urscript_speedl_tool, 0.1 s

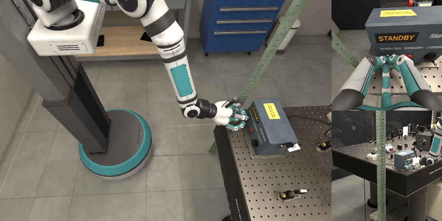R 324 662 394, 93 38 4, -29 77 -57, 15, tips 0 -12 147, 11 -2 146, 14 20 147, -8 7 147, -23 -7 147. Camera 1614, 0 84 54, 100 0 0

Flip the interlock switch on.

speedl(in_tool([0.000, 0.000, 0.000, 0.00, 0.00, 0.64]), a=5)
rq_move(229)
set_thumb([0.000, 0.000, 0.000])
set_index([0.010, -0.019, 0.008])
set_middle([0.000, 0.000, 0.000])
set_ring([0.020, 0.017, -0.003])
set_little([0.000, 0.000, 0.000])
